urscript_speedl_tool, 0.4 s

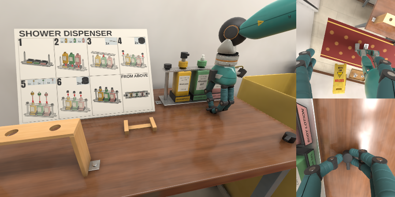R 232 241 412, 0 100 0, 28 1 -96, 13, tips 0 -14 145, 12 15 146, -12 17 146. L -445 -88 -54, 0 100 0, 89 0 45, 126, tips 0 75 145, 12 -74 147, -12 -74 147. Base. Head -27 27. Camera 263, 0 45 89, 100 0 0

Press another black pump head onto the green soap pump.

speedl(in_tool([0.000, 0.000, -0.095, 0.00, 0.00, 0.00]), a=5) # right
rq_move(255) # right
set_thumb([0.000, 0.000, 0.000]) # right
set_index([0.000, 0.000, 0.000]) # right
set_middle([0.000, -0.003, 0.000]) # right
speedl(in_tool([0.000, 0.000, 0.000, 0.00, 0.00, 0.00]), a=5) # left
rq_move(0) # left
set_thumb([0.000, 0.000, 0.000]) # left
set_index([0.000, 0.000, 0.000]) # left
set_middle([0.000, 0.000, 0.000]) # left
set_base([0.000, 0.000, 0.000])
set_head([0.00, 0.00])
